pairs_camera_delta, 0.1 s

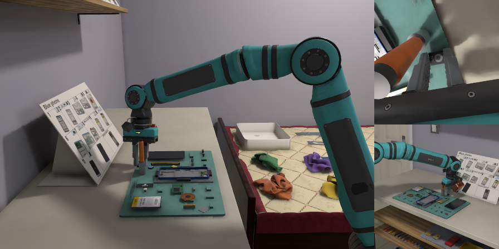R -160 130 1105, -2 99 11, -99 -4 16, 22. Base. Camera 1274, -1 -96 -29

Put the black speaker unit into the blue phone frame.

position x=+11 y=-8 z=-3 rotation rx=+0.4 ry=-0.4 rz=-0.3 grip=-2 | base forward=+0 left=+0 turn_left=+0.0
